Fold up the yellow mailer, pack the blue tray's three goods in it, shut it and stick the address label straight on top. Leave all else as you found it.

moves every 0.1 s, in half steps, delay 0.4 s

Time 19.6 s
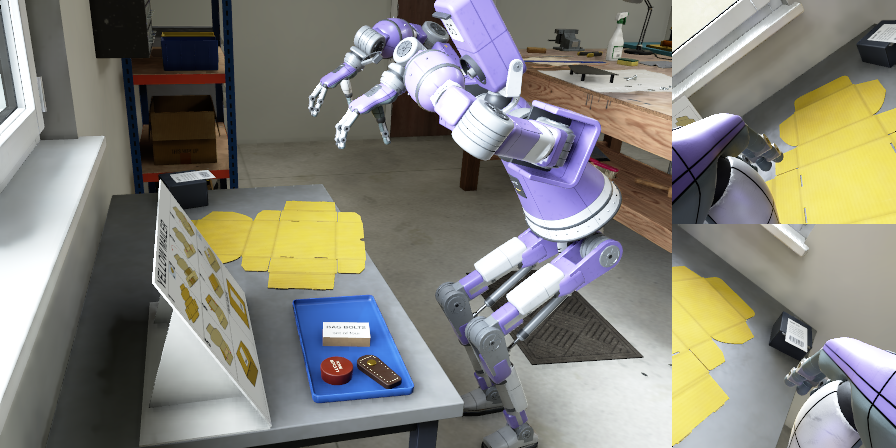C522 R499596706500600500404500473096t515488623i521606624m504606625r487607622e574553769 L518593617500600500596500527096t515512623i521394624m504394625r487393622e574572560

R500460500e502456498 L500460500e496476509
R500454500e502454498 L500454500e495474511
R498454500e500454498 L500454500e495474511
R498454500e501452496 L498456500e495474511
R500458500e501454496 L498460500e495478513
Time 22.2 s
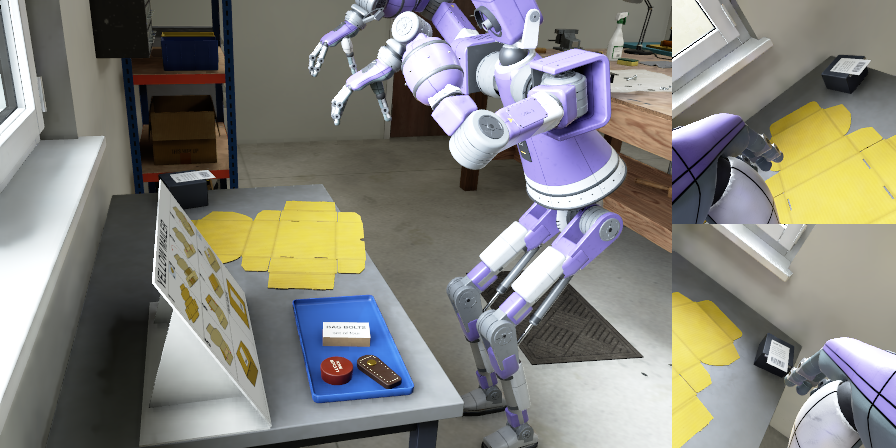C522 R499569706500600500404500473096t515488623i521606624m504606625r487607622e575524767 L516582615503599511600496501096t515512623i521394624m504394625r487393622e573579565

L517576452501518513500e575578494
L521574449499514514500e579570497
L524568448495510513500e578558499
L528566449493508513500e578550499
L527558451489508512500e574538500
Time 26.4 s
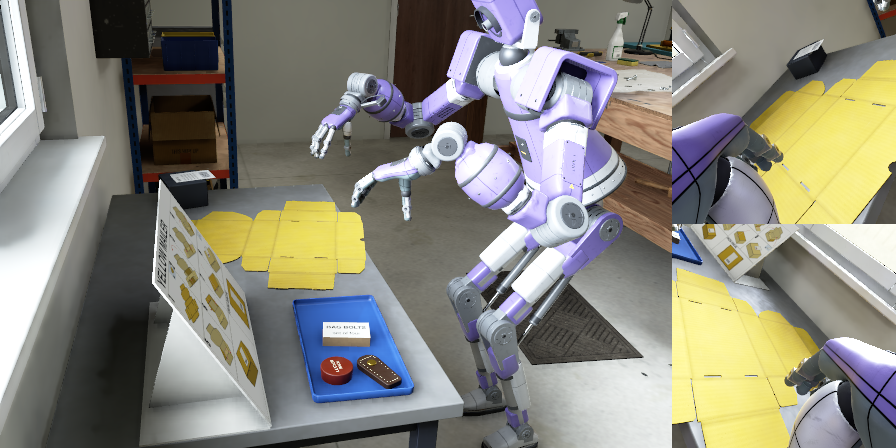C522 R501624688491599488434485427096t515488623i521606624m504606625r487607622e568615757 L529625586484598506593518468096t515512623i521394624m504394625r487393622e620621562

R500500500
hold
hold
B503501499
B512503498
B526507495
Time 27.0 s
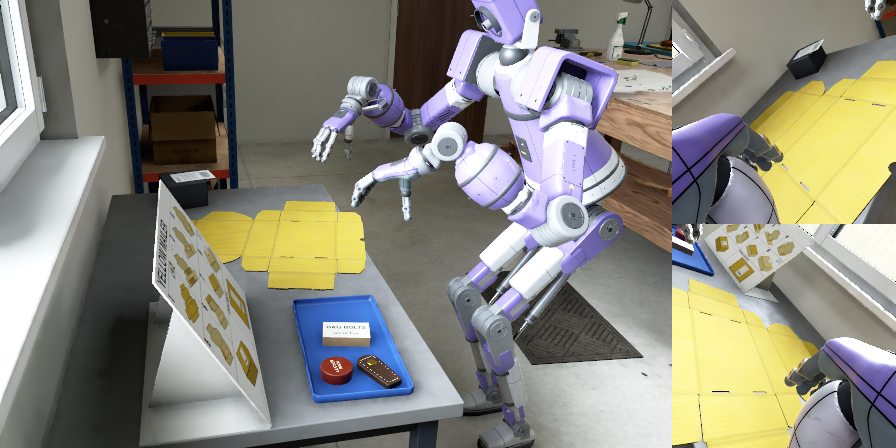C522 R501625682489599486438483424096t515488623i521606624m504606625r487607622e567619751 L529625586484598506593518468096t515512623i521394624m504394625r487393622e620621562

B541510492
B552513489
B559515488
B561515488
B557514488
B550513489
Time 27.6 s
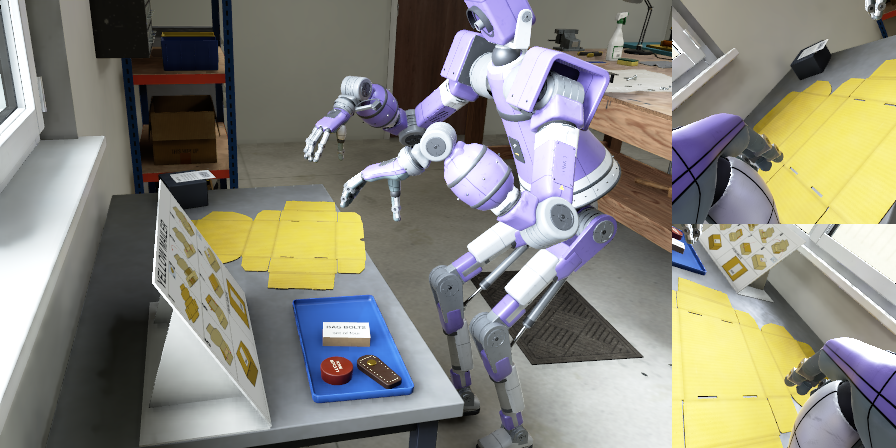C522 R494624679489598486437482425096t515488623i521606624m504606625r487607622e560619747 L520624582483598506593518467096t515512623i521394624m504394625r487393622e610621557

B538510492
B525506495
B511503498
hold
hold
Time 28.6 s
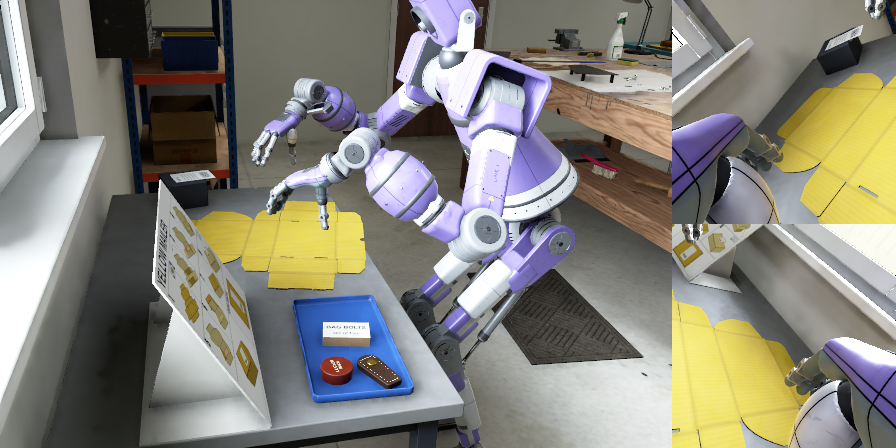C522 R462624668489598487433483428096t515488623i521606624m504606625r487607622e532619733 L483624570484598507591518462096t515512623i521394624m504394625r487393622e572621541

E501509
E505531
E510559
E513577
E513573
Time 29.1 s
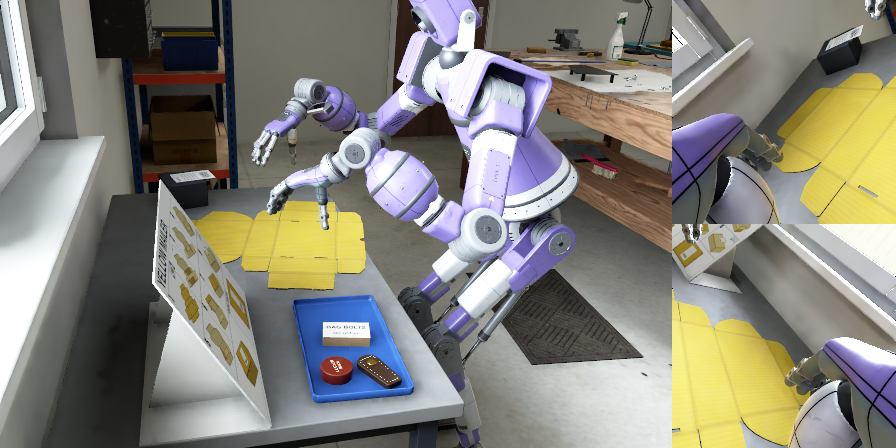C522 R462625668489598487433483428096t515488623i521606624m504606625r487607622e532619733 L483625570484598507591518462096t515512623i521394624m504394625r487393622e572621541

hold
hold
hold
hold
hold
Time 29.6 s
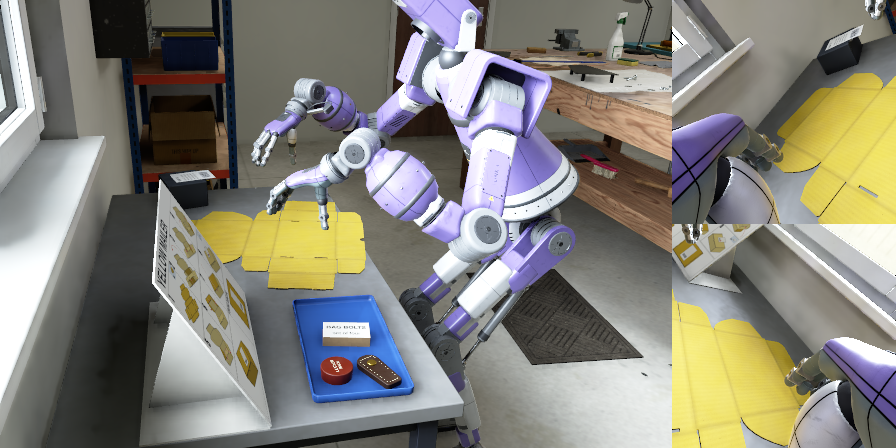C522 R462625668489599487433483428096t515488623i521606624m504606625r487607622e532619733 L483625570484598507591518462096t515512623i521394624m504394625r487393622e572621541

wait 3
Li499500500m500510500r500504501
Li497500500m500534493r500524499
Li495500500m501555471r501558481
Li495500500m502549457r502560455
Lm502527461r503539449
Lm501508479
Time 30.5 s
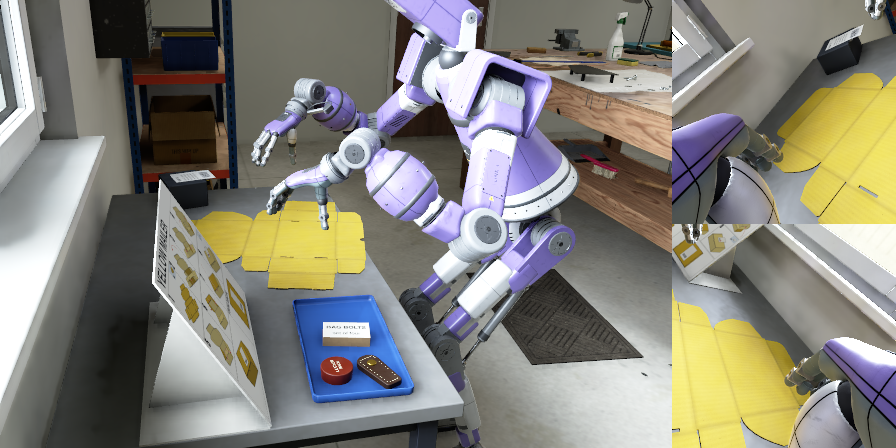C522 R462625668489599487433483428096t515488623i521606624m504606625r487607622e532619733 L483625570484598507591518462096t515512623i521394624m504396625r488394622e572621541

Lm500502493r501501485
Lm500501495
Lr500499497
hold
hold
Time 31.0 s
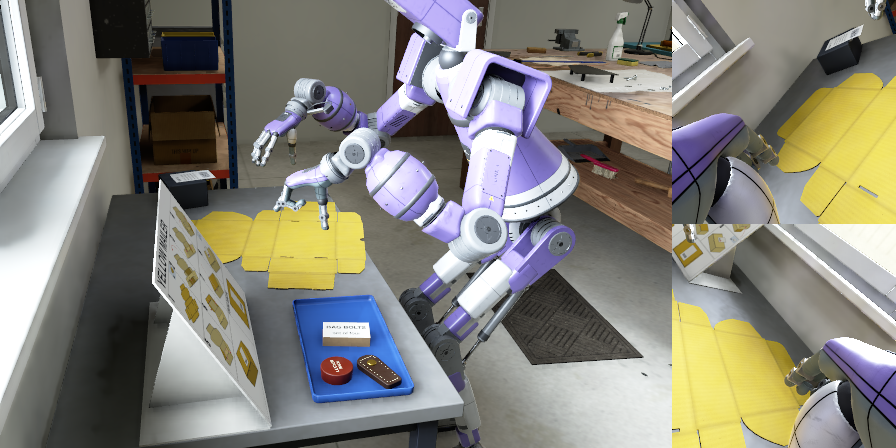C522 R462625668489599487433483428096t515488623i521606624m504606625r487607622e532619733 L483625570484598507591518462072t515512623i515395624m506455581r490460575e572621541

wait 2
Ri499500500m500491500r500498500
Ri497500500m500470494r500475500
Ri495500500m501447474r501445484
Ri495500500m502449453r502441459
Rm502469457r503461446
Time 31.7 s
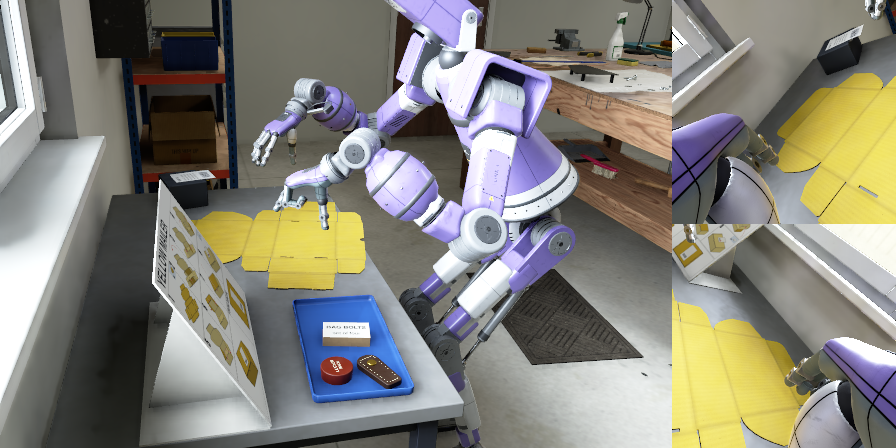C522 R462625668489599487433483428096t515488623i521606624m504606625r487607622e532619733 L483625570484598507591518462071t515512623i515395624m506457575r490460566e572621541

Rr502488463
Rm501499492r501498483
Rr500500495
Rm500500499
hold
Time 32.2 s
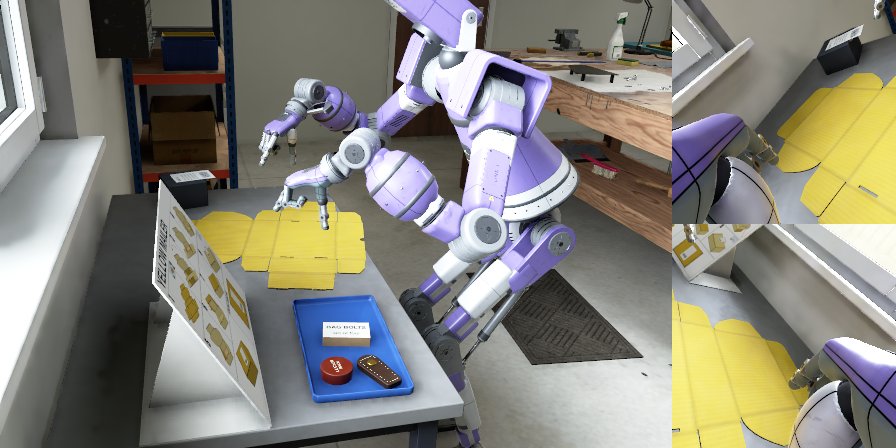C522 R462625668489598487433483428072t515488623i515605624m506544579r490540576e532619733 L483625570484598507591518462071t515512623i515395624m506457575r490460566e572621541

hold
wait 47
R505508497502496500500t500505502i500489502 L498506502498508500500t500495502i500511502
R512518492504490499500t500511502i500483500 L495514505496516499500t500489502i500517500
R521530490507484497500t500511501i500484497 L492522509495526497500t500489501i500516497
R525536487509478498500t500511500i500489491 L490528510493534496500t500489500i500511491
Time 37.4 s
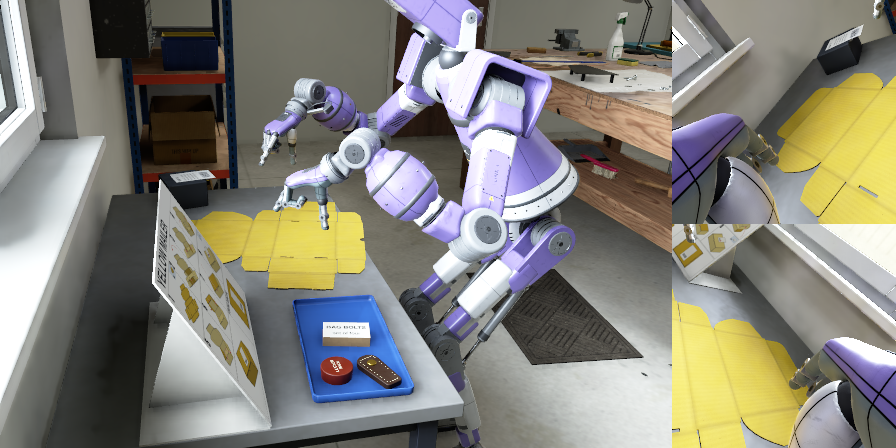C522 R462625668489599487433483428072t515488623i515605624m506544574r490540566e532619733 L483625570484598507591518462071t515512623i515395624m506457575r490460566e572621541

R530540486511476498500t500509495 L487532512493538496500t500491495
R530540484511476496500t500510490i500498495 L487532512493538496500t500490490i500502495
R530542484511476496500t500510498i500493497m500500499r500500499 L487532514493538496500t500490498i500507497m500500499r500500499
R528544484511476498500t500497503i500500499m499500500r500499500 L489532512493538496500t500503503i500500499r499500500
R528548484511476498500t500498500m499500500r500499500 L489532512493538496500t500502500r499500500
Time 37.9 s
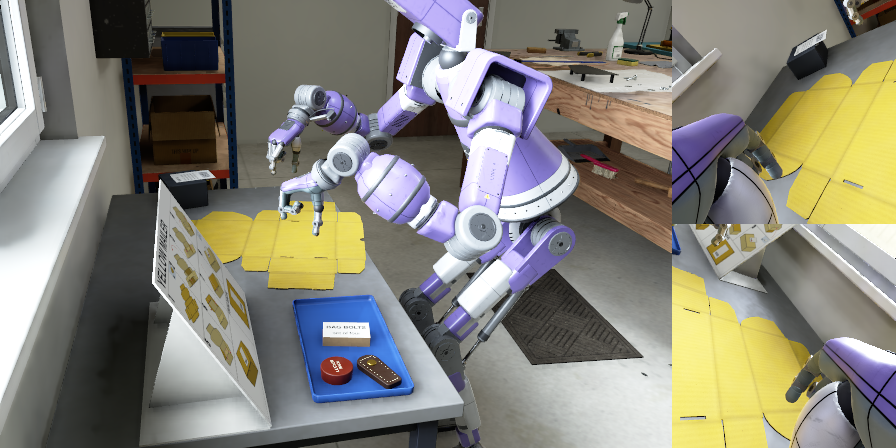C522 R466631666491599491443488419047t515502624i515584619m506544574r490540566e533619734 L481630572488599505581513443047t515498624i515416619m506457575r490460566e570620540

R526554485509478498500t498499494m500500501r500500501 L489532512493538496500t497501494r500500501
R519564490507484497500t498502494m501500500 L487538514491540496500t498498494
R511568496504492499500t500501496 L487546512491538496500t500499496m500500501
R504556499t501501498 L492568510495528497500t501499498
R502540500 L494584507496518499500
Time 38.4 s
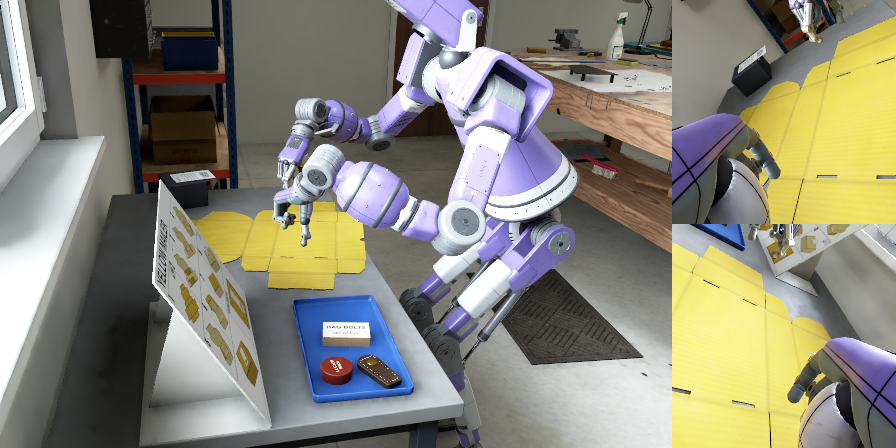C522 R474643662494600499461497408041t516507621i515583616m505544574r490540566e534620733 L478638575492600502558506419040t516493621i515417616m506457574r489460566e562618541

R500526500 L499572504498510500500
R500520500 L500542500
R500514500 L500522500
R500508500 L500514500
hold
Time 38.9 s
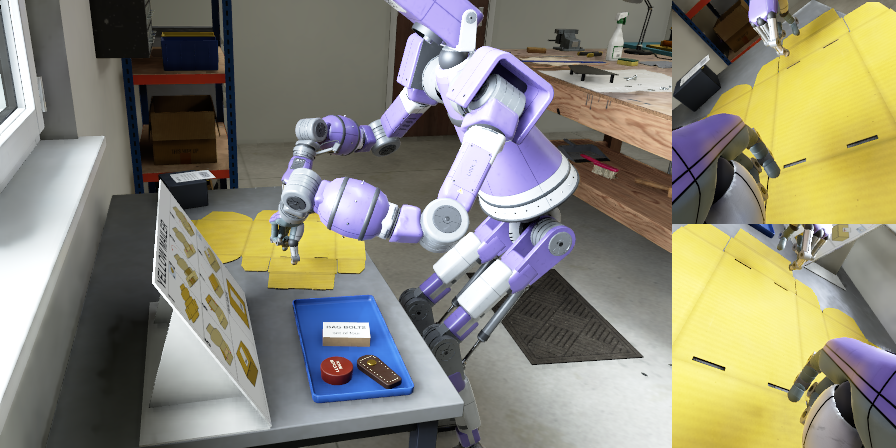C522 R476656661495600502466500406039t515510615i515583616m506544574r490540567e537623732 L476652577495600499536501407038t515490615i515416616m506457575r490460566e555618545

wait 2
R500502500 L500502500
R500504500 L500504500
R500504500 L500506500t501501500
hold
Lt501501501
Rt500499501
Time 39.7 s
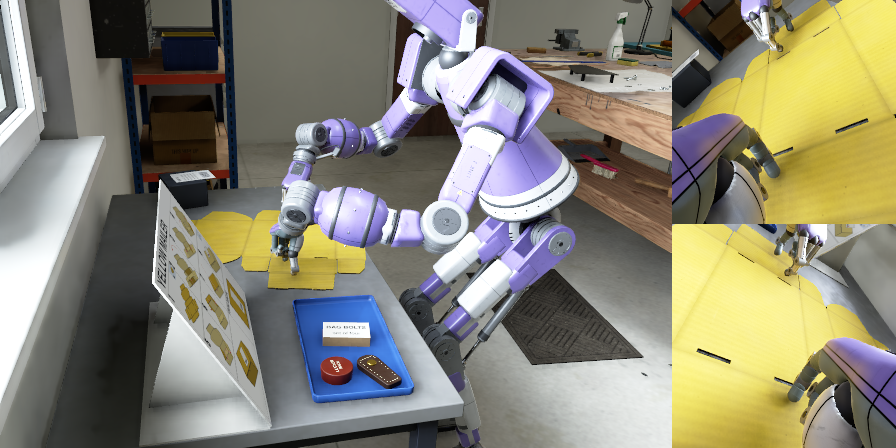C522 R476659661495600502466500406038t515510615i515583616m507544574r490540567e539624732 L476659577495600498534500406038t515490615i515416615m506457575r490460566e556620547

R498504500 Li500499501
R490504500500496498500 L502504500500496500500
R482504500500492500500 L506506501500492500500
R469504500500486500500 L510506502500486498500
R461504500500482500500 L514506503500482498500
R455504500498480500500t498501500 L516506503500480498500
R457504499498480500500 L516506503500482500500
R464504498500484500500t497501500 L515506505500484500500
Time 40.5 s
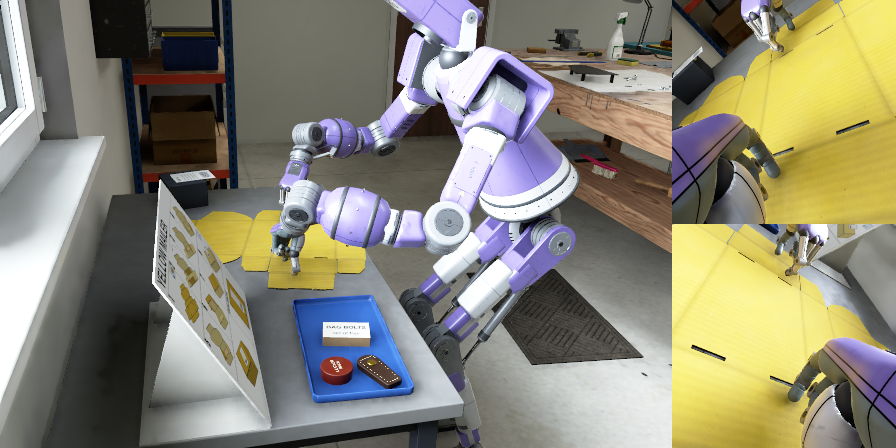C522 R474659661495600502469500405040t517509615i515584616m507544574r490540567e537623731 L477659577494600498538500407038t514490615i515416616m506457575r490460566e557620547

R474504498500488500500 L511506504500488500500t502500500
R484504499
Rt500499500 L504506501500498498500
Rt501500500 Lt502500500
Li500501500
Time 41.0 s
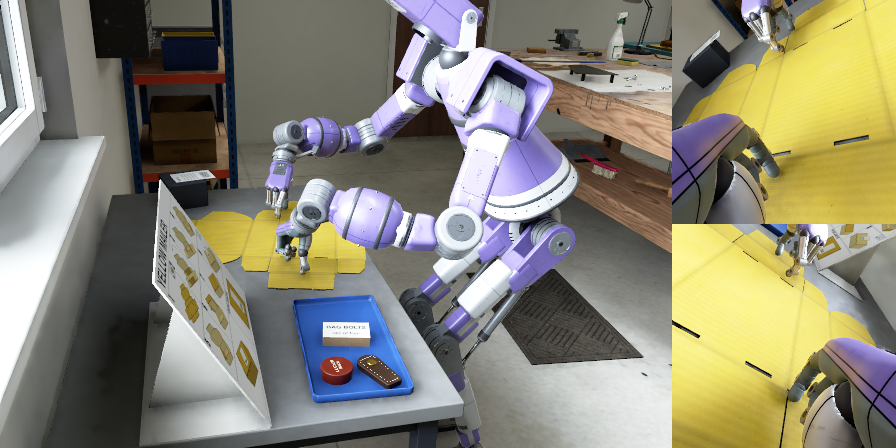C522 R464659661495600501484500401039t515510615i515583615m507544574r490540567e527621726 L480659578495600497552500414039t514490615i515415616m506457575r490460566e563622546

R500500502t501503496i499498496 L502504500t501498496i500504496
R500490502t501505493i500496493 L502492500t501495493i501506493
R496476499500498500500t502505493i501496493 L496478499t501495493i501505493
R478472495496496499500t501505495i501496496 L477472493504502501500t501495495i501504495
R457478493492494498500t501507499i501493498m500500499r500500498 L457476489508506502500t500493499i501507498m500500498r500500498
R441488489491494496500t500502499i500499500m499500500r500500499 L444488486512508501500t500499499i500501499m500500499r500500499
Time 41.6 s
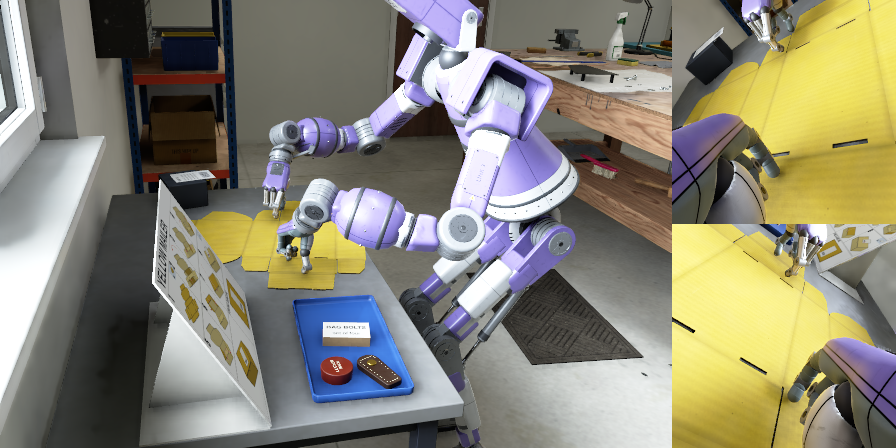C522 R463659661495600500486500401038t514510614i515583614m507544574r490540567e526621725 L481659579495600498553500415038t515490614i515417615m506457575r490460566e564623546

R435494490489492496500 L438496484512508501500
R433498488488492497500m500500501 L436500484512508501500m500500501r500500501
R437502488488492497500t500499500 L438500484512508503500i500499500
R459514493492494498500 L457512489
R480522498 L479522493502502500500
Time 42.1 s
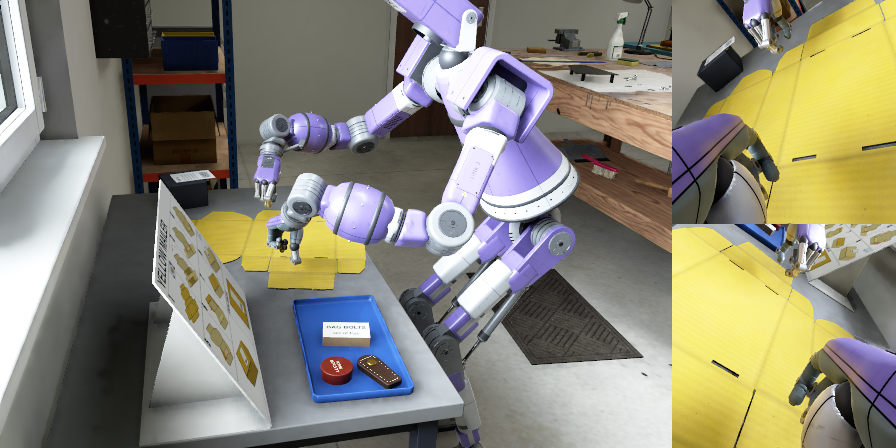C522 R457654660496600497489496401026t516518607i516575607m506544574r490540566e519618721 L475654577495600501551504414025t516482607i516425608m506457574r490460566e557620547

R494518499 L494518499
L500506500500500502500
hold
hold
hold
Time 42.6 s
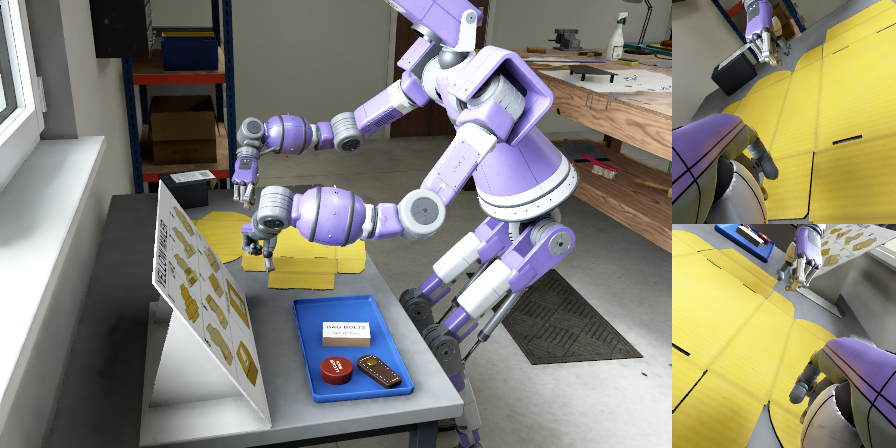C522 R443656657500599488495488401028t516517607i516577608m506544575r490540566e510614711 L461656574495599511546512412028t516483607i516423607m506457574r490460566e544615552

hold
R509500506500504500500 L496500501500504500500
R518502510500508500500 L493500505500508500500
R530502515500514500500 L488500510500514500500
R537502516500518500500 L487502514500518500500
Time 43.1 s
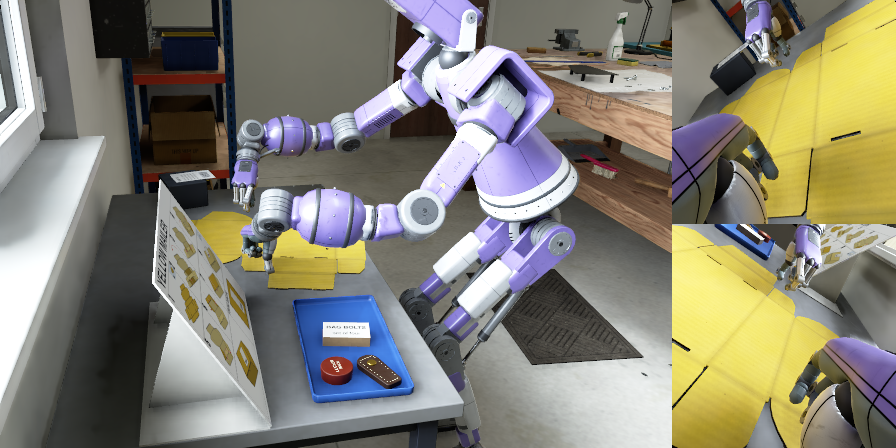C522 R443657657499599488495488401028t516517607i516577608m506544575r490540566e510614710 L461657574494599511545512412028t516483607i516423607m506457574r490460566e544616552

R543502518500520500500 L484502515500520500500
R541502517498520500500 L485502511500520500500
R535502516498516500500 L488502510500516500500
R526502512500510500500 L490502508500512500500
R513502505500506498500
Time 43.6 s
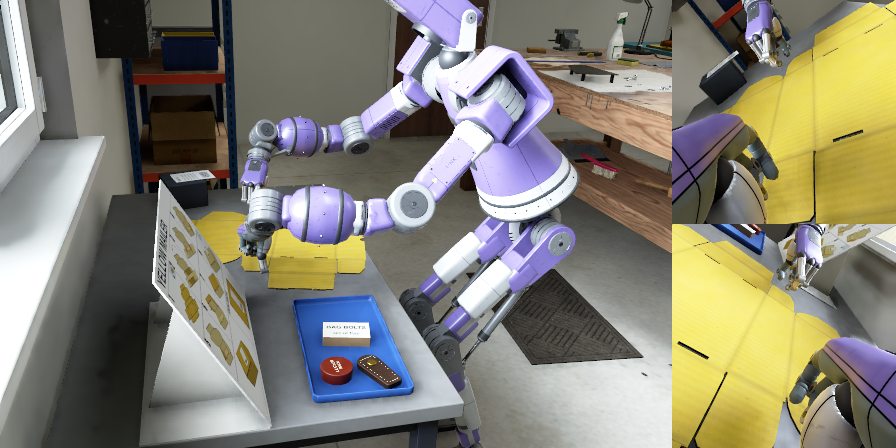C522 R450657660498599488484488402028t516517607i516577608m506544575r490540566e517618717 L458657576495599511536512407028t516483607i516423607m506457574r490460566e539613554

hold
R500500500 L500500500
hold
L500500500
R500504498 L500506500
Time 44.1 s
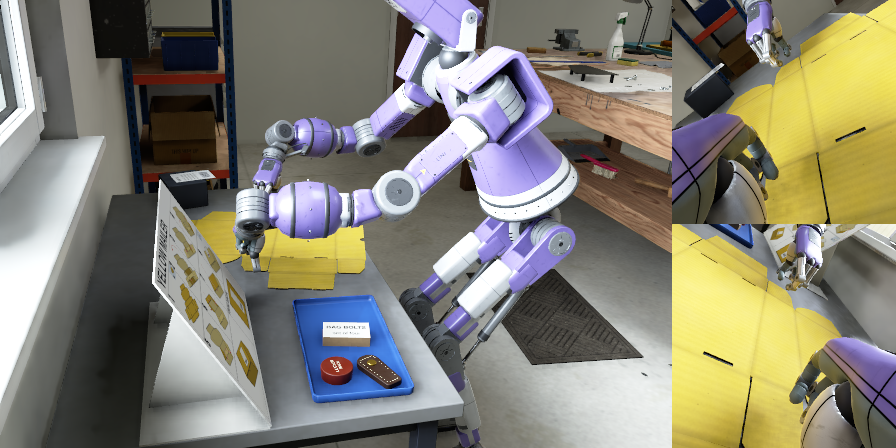C522 R456658663497599488474488404028t516517607i516577608m506544575r490540566e526621725 L456658578497599512525512404028t516483607i516423607m506457574r490460566e532608558

R500510498 L500510500
R500512498 L500512502
R500512500 L500512502
R500512500 L500512500
R500512500 L500510498
R500508500 L500508500
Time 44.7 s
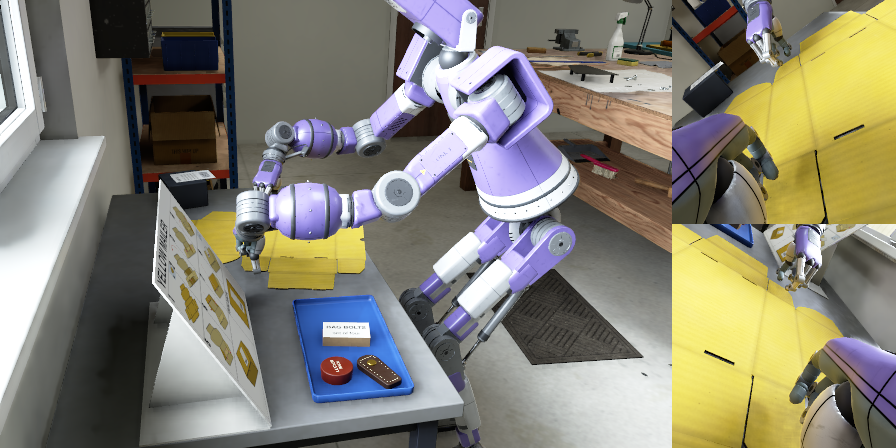C522 R456659662497599488474488404028t516517607i516577608m506544575r490540566e526622724 L456659578497599512526512404028t516483607i516423607m506457574r490460566e532608558

R500506500 L500506500
R500506500 L500508500
hold
Rt500499500
hold
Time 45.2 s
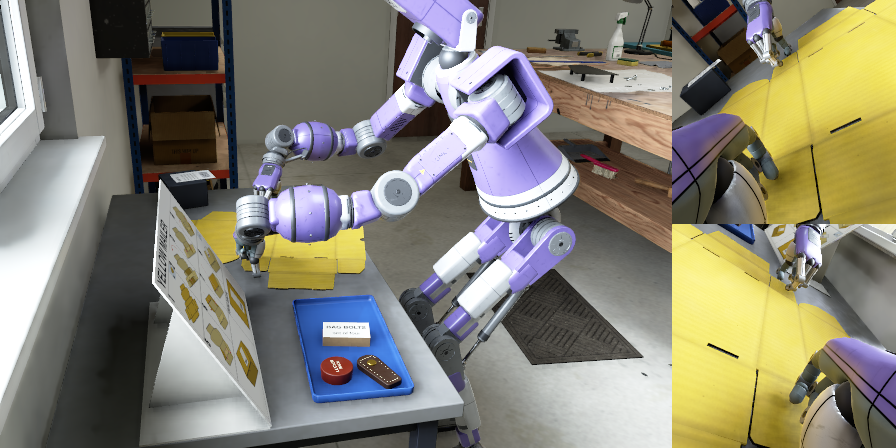C522 R456661662497599488474488404028t516517607i516577608m506544575r490540566e527622724 L456661578496599512526512404028t516483607i516423607m506457574r490460566e532608559

hold
R499506496 L501506504
R498506491500498500500 L503506507
R499506487 L502506511
R499506487t501499500 L500506510
R500506490 L500506510
R500506490496500501500t501500500 L499504512
R502502490489500502500 L500500510510500502500t500499500
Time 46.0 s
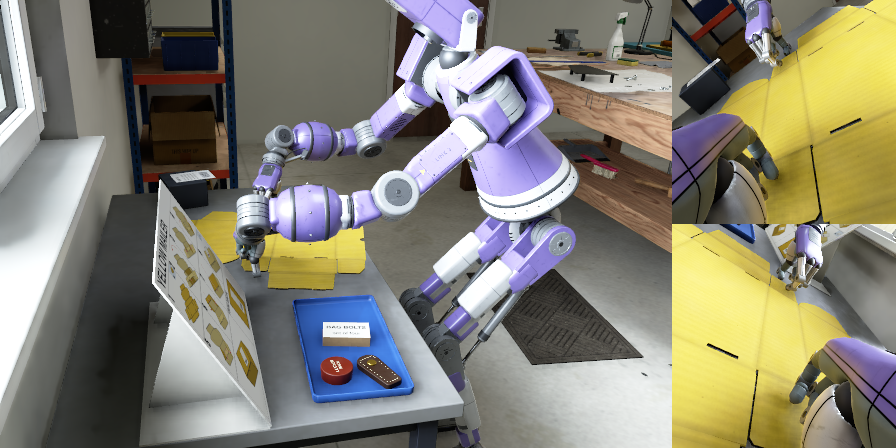C522 R456661662497599489474488404028t516517607i516577608m506544575r490540566e526622723 L456661579496599511526512404028t516483606i516423607m506457574r490460566e532609559

R502496492483500502500t501502499 L500494508518500504500
R501490496476500505500t501503499 L501488504523500505500
R501484496472500508500t502504499 L501484504527500506500t502497499
R503478497467500509500t502505498 L501478504533500509500t502496498
R503474495465500509500 L501476506535500510500
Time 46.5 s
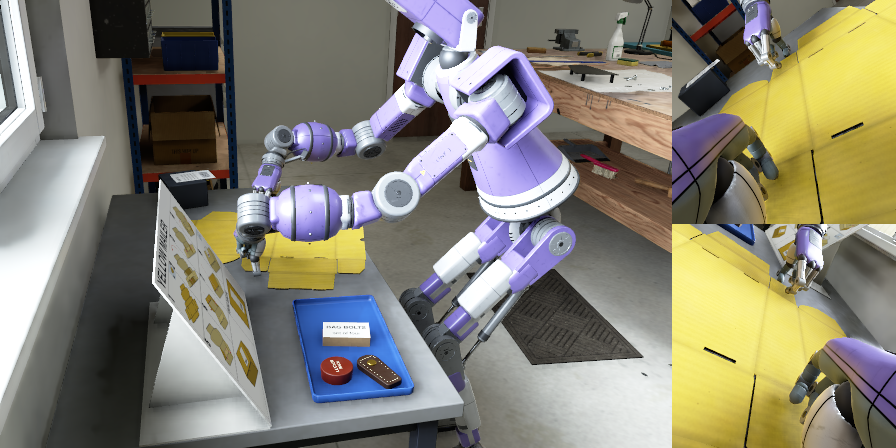C522 R456661660496599487475486404031t515514607i516577608m506544575r490540566e526623723 L456661580496599513526513404030t515485607i516423607m506457574r490460566e532609560

R503474495468502507500 L500474508533500509500
R502474490470502508500t502505498 L499472512529500506500t503495497
R502470482478500506500t501505498 L500468520522500505500
R502466472487500501500t501504498 L500466529514500503500
R502466464 L500470537
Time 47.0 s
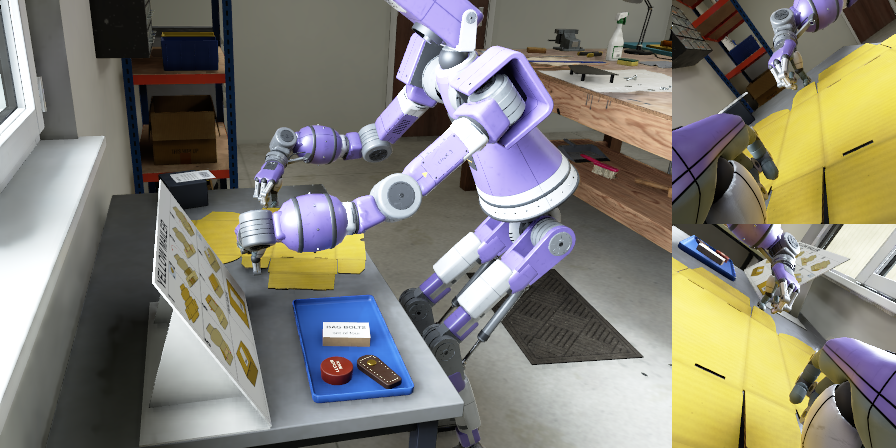C522 R456656660490593464477463410030t516515608i516577608m506544575r490540566e532625724 L456656580490593536524537410030t515485608i516423607m506457574r490460566e532609559

R501470457 L499474543t502500500
R500478455t501499500 L500480547
R498486453t501497501 L500486549t501503501
R495498450500502500500 L495500552500498498500
R493512447500506500500t500496502 L491514553498494498500t501504501
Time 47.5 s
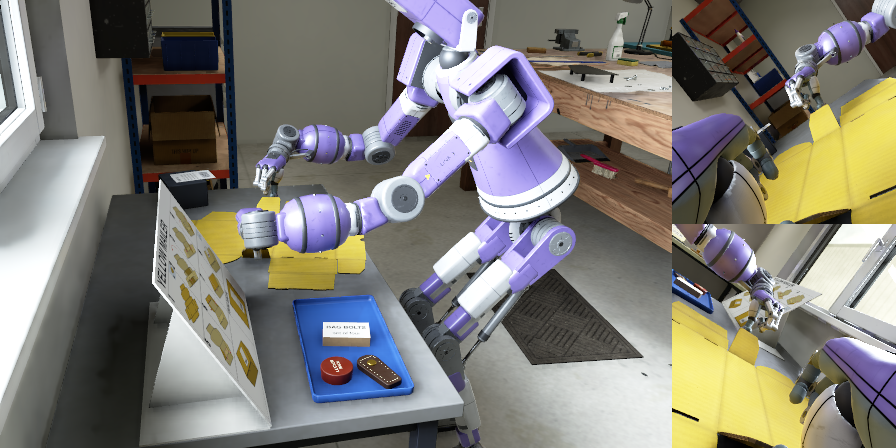C522 R456647657487586451478449417025t516521605i516577608m506544575r490540566e533627723 L456646583486586549522551417024t516479605i516423607m506457574r490460566e534611559

R491528449505514497500t500494502 L491528551495486497500t500506502
R491530449507522495500t499494502 L491526549493478496500t499504501
R493526456511530496500 L495528544489470496500
R494530462513534495500t499498500 L494532538487466495500
R492536472514536493500 L492536529487464495500t499501500
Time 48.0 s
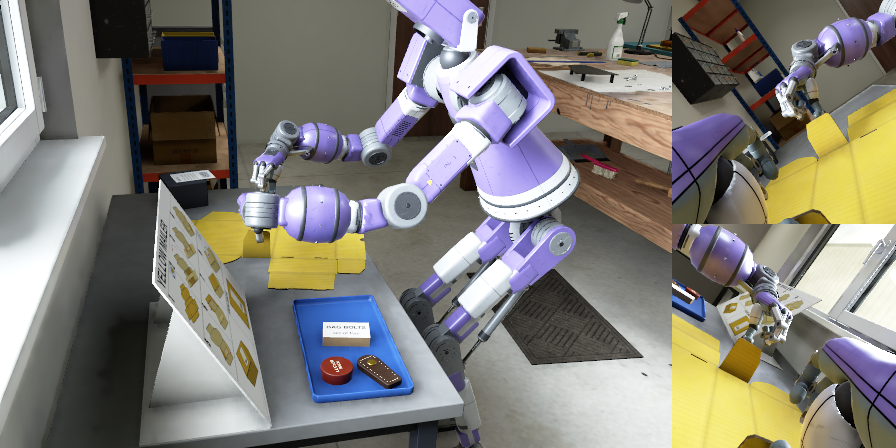C522 R456643645486586452476450417024t517521605i516577608m506544575r490540566e530628718 L456643595486587548524550417026t518481606i516423607m506457574r490460566e536615562

R490536479514538493500e520526455 L491536521487464493500
R493536486514536493500t500500499 L493536515488466491500t499500500
R494530490512530492500 L494530509490470492500
R495520495507520495500t500501499 L495520505493480496500
R498506500 L498506502498492500500t500499499
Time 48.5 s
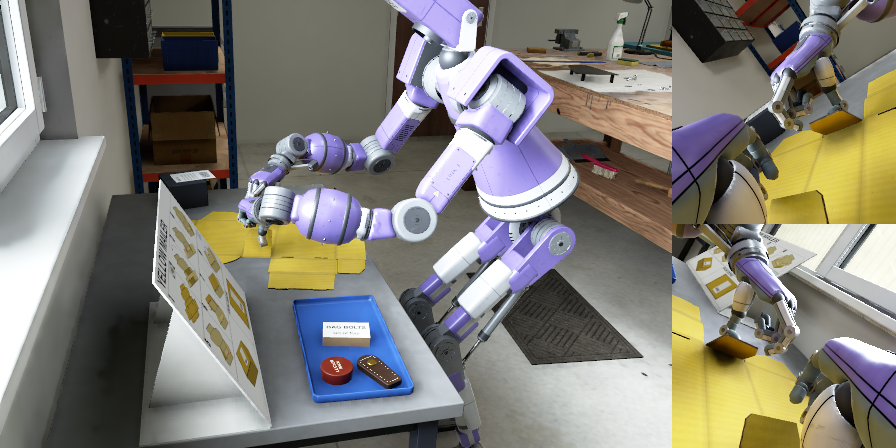C522 R453651635480592465453460421030t516515607i516577608m506544575r490540566e532632711 L453651605480592534547540421029t517484607i516423607m506457574r490460566e544625566

R501492506502500500500 L501494496500500500500
R501480515502494500500 L500482490500506500500
R501468525502486498500 L500468480498510500500t501500500
R501462531505480497500 L502464472497516497500
R503470533507474495500 L503470468493522494500
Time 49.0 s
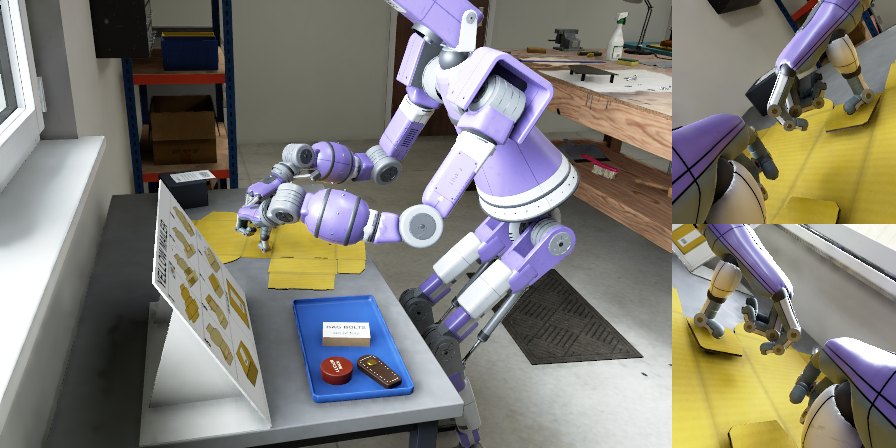C522 R452657633479595477435468431029t516517607i516577608m506544575r490540566e536636703 L452657607478595523565532431029t515484607i516423607m506457574r490460566e548628568

R505484532511468494500 L505480468489528494500
R504492528516466493500 L504488470487530495500
R502496521517466496500 L504494474483528494500
R502500517519468496500 L502500480481528494500
R502502517519466496500 L502502482478528495500
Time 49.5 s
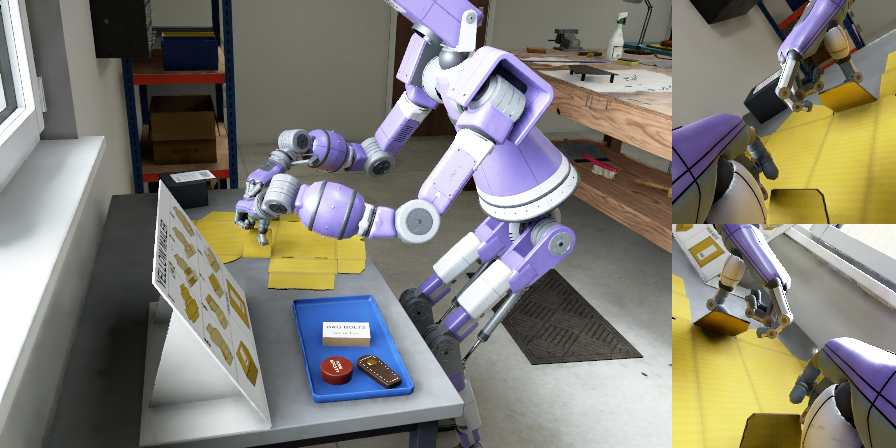C522 R452650640483596478445472422028t516517607i516577608m506544575r490540566e531631710 L452651601483596523557528423028t516483607i516423607m506457574r490460566e544624564

R502502517519468496500 L503502484480526496500
R503502515519468498500 L503502484480526496500
R503502513516474499500 L503502486482522496500
R502502509513480499500 L502502490486516497500
Rm500500499
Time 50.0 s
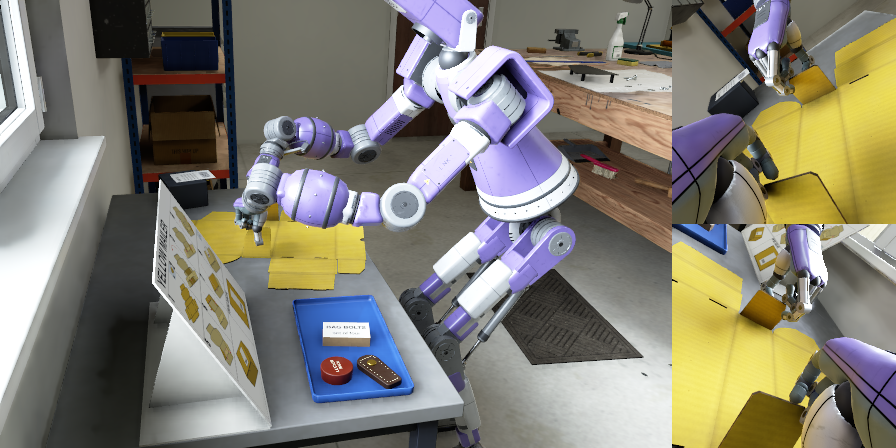C522 R454649646492599489470487405028t516517607i516577608m506544575r490540566e521623714 L454649595492599511537513408028t516483607i516423607m506457574r490460566e535615561

L500502498498502500500
R502504500i500499500
hold
Rt500502500 L502500500t500497500i500503500
R504500501t501505500 L504496499t500495500i500505500
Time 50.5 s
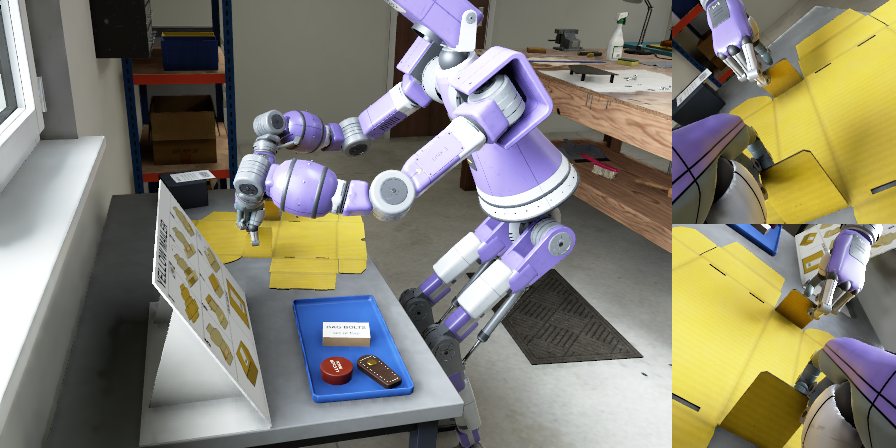C522 R454649649494600500490499401029t516517607i516578608m506544574r490540566e515618713 L454650591495600499521500402028t516483607i516423607m506457574r490460566e530609562

R506496499 L506492499
R504494499500498500500t501504500m500500501 L504492499t501496500i500499500
hold
R500498498500500500500i500501500
Rt500501500 Lt500499500
R500500500
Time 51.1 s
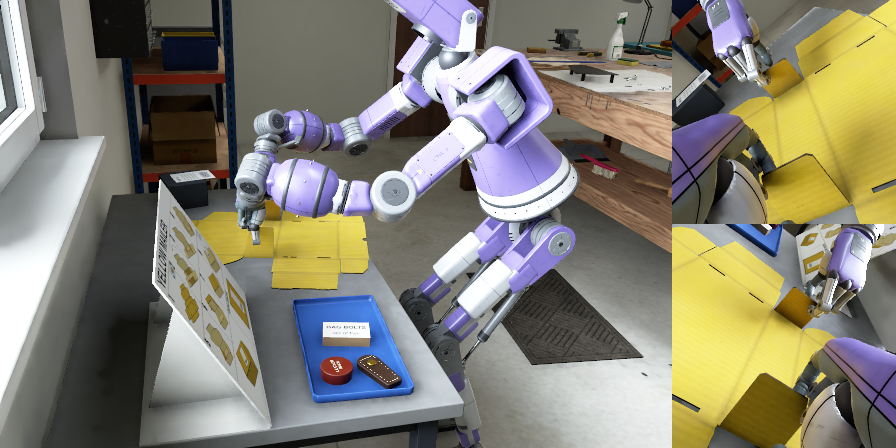C522 R455649649495600500490500401024t517521607i516577608m506544574r490540566e515618714 L455649591495600499521500402022t516479607i517427607m506457574r490460566e531609561

Rt499497500i500499500 Lt499504500i500501500
Rt500499499i501495499m500500499 Lt500500499i501505499m500500499r500500499
Rt500504499i501491498m500500497r500500497 Lt500499500i500502500m500499500r500501500
Rt501510497i502488496 Lt500496500i500505500m500499500r500501500
Rt501511497i502490497m500500497r500500497 Li500504501m500500501r500500501
Rt501509498i501493498m500500497r500500497 Lt500497500i500505500r500499500
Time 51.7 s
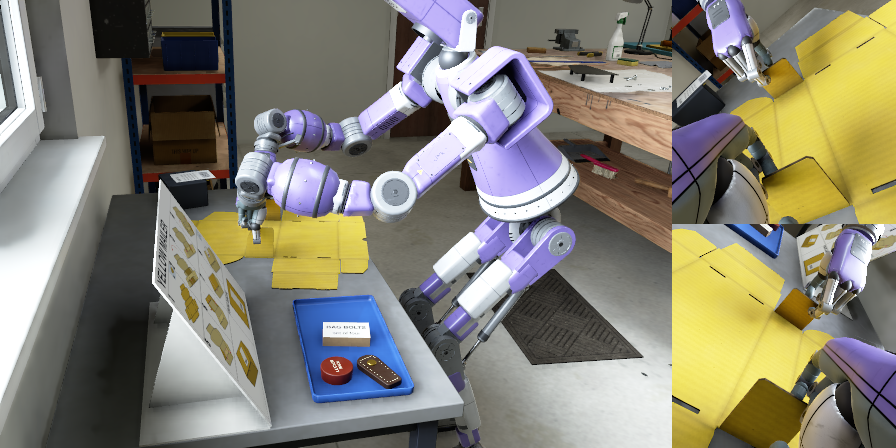C522 R455648649495600500490500400023t517523607i516578608m506544575r490540566e515618714 L455648591495600499521500402021t517477607i516424607m506457574r490460566e531609561

Rt501506499i501495499m500500497r500500497 Li501505500
Rt500504500i500496500m500500497r500500497 Lt501498500i500499500
Rt500504499i500496500m500500497r500501497 Lt501498500
Rt499495503i499502504m500500506r500500506 Lt501498500
Rt500499503i500499504 Lt500497500
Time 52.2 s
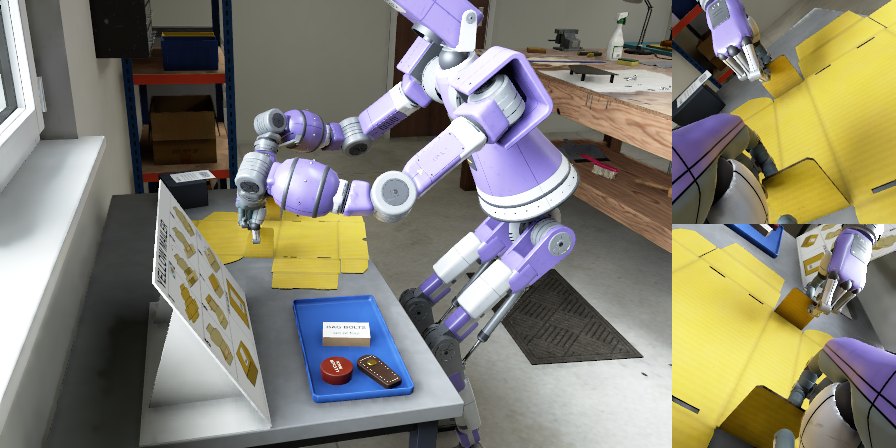C522 R455648649495600500490500400006t517532603i518564604m506544570r490540562e515618714 L455648591495600499521500402016t517475606i517431608m506456574r490460566e531609561

Rt500500503i500498503 Lt500497500
Ri500496501
Rt500503500i500495500
Rt500503500i501495500 Lt500499500
Ri501495500
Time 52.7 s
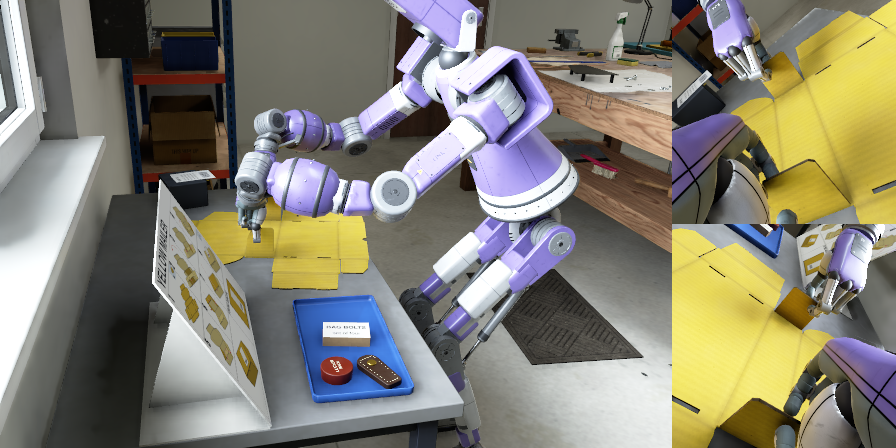C522 R455648649495600500490500400004t517534605i518562607m507543572r490540564e515618714 L455648591495600499521500402013t518471607i517430608m506456575r490460566e531609561

Rt500498499i500499499 Lt500499500
Rt500502497i500497497m499500500r500500499 Lt500501500
Rt501506495i501493495m500500497r500500497 Lt500500498i501505498m500500499r500500499
Rt501511495i502490495 Lt500496497i501509497m500500497r500500497
Rm500500497r500500497 Lt501492496i502511496
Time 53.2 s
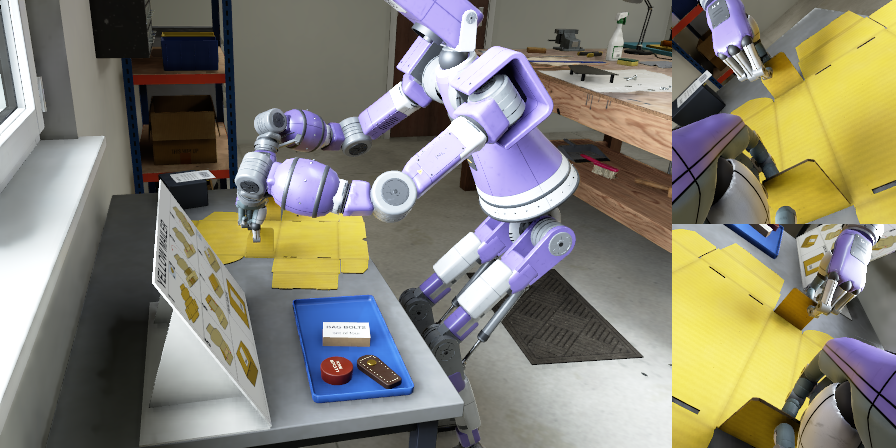C522 R455648649494600500490500400000t518538607i519554608m507544573r490540566e515618714 L455648591495600499521500402010t518469607i517430608m506456575r490460566e531609561

R500502500m500500497r500500497 Lm500500497r500500497
Rm500500497 Lt501494498i501506498m500500497r500500497
Rm500500497r500500497 Lt500496499i500504499m500500497
Rm500500497r500501497 Lt500496500i500504500m500500497r500500497
Lt500496500i500504500m500500497
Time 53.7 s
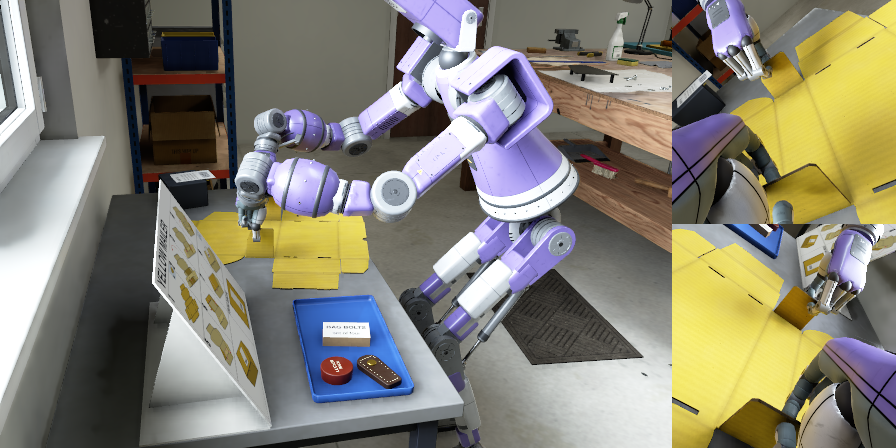C522 R455648649495600500490499400000t517538605i519553607m507544570r490540563e515618714 L455648591495600499521500402003t518465604i518437606m506457572r490459564e531609561

Rm500500497r500501498 L498500502499504506500t501495499i501505499m500500497r500499497
L496498501496516520500t501494498i501506498m500500497r500499497
Rm500501498r500501498 L496498501495520523500t500493497i501507497m500500497
L498498502m500499498r500499498
L500498502499504504500t501493497i502508497
